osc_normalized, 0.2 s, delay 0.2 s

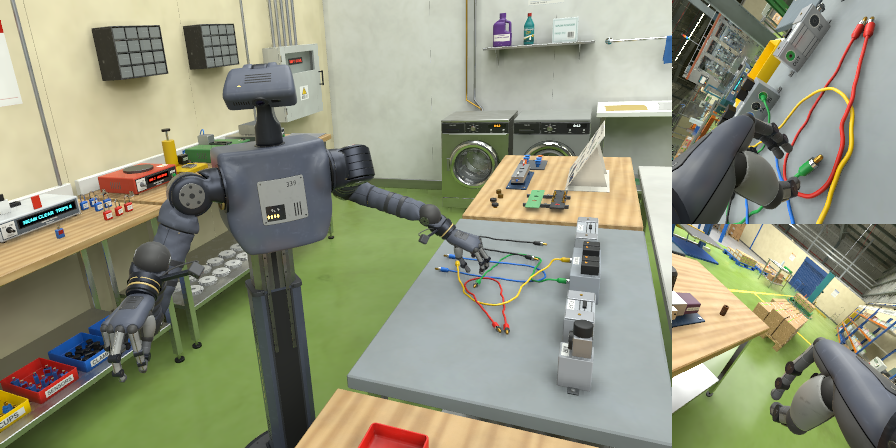R 492 -408 244, 32 -14 -94, 81 -47 35, 19, tips 11 23 124, 20 37 119, 4 78 125, -10 41 60, -22 40 54. L 124 594 57, 4 29 -96, -84 -50 -19, 32, tips 15 -24 124, 24 -71 126, 7 -70 125, -10 -40 66, -22 -39 60. Base. Camera 1407 -352 778, -88 34 -33, 38 92 -8

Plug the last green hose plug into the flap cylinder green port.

[0.000, 0.000, 0.000, 0.000, 0.000, 0.000, 0.61, 0.000, 0.000, 0.000, 0.000, 0.000, 0.000, 0.000, 0.000, 0.000, 0.000, 0.000, 0.000, 0.000, 0.000, 0.000, 0.019, 0.018, -0.086, -0.195, 0.027, -0.001, 0.55, 0.003, -0.027, -0.009, -0.003, 0.013, -0.003, 0.000, 0.009, -0.003, 0.000, 0.000, 0.000, 0.000, 0.000, 0.000, 0.000, 0.000, 0.000]
